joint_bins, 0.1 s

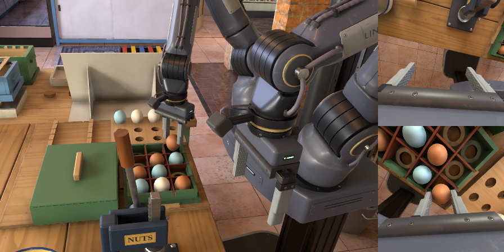R joints 0 31 9 133 -54 31 21, 318 -165 88, 0 0 -100, 60 -80 0, 40. L joints 4 -3 -2 117 -22 65 3, 327 302 269, 0 0 -100, 0 -100 0, 110. Torso joints 526. Base. Camera 593 659 631, -32 -81 -50, -94 33 6

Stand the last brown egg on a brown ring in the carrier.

125 133 123 128 121 123 135 84 128 128 128 128 128 128 128 255 128 128 128 128
